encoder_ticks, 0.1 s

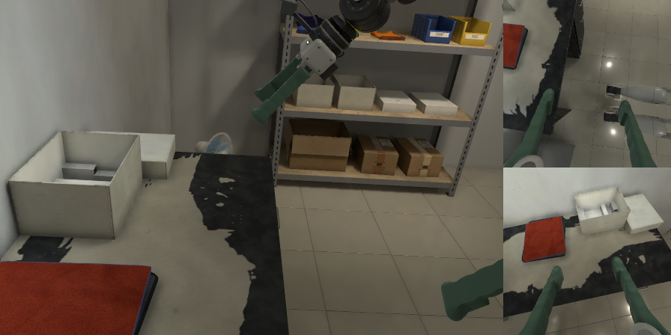R joints 39 124 4 126 -48 0 -38, 571 -508 348, 64 -7 -76, -7 -100 3, 96. L joints 151 20 -68 138 -71 20 -49, 340 -5 337, 6 -43 -90, -100 1 -8, 124. Torso joints 320. Camera 612 283 613, -3 -89 -46, -100 0 6
2495,3464,2089,3485,1504,2051,1612,96,3761,2275,1274,3618,1243,2274,1488,124,320

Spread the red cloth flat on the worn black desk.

2369,3490,2125,3452,1584,2018,1627,88,3760,2276,1275,3618,1244,2275,1488,124,319
